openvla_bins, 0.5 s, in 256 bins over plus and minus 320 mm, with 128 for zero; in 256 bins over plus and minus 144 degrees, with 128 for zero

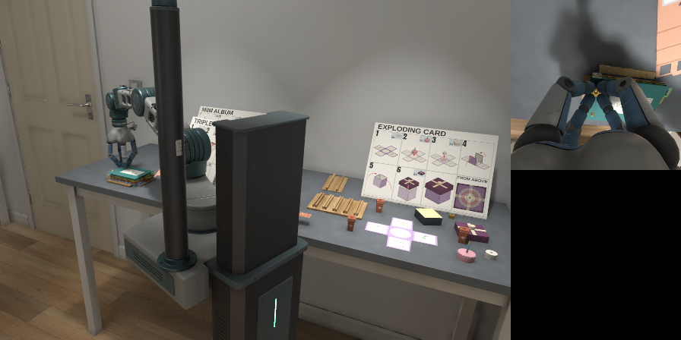R -559 -31 1544, -3 94 34, 46 31 -83, 12, tips 0 -15 157, 15 0 157, 0 16 157, -16 0 158. Base. Camera 557, 3 -94 -33

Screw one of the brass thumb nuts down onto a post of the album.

128 128 128 126 179 146 0 128 129 127 127 128 127 128 127 127 129 128 127 128 128 128
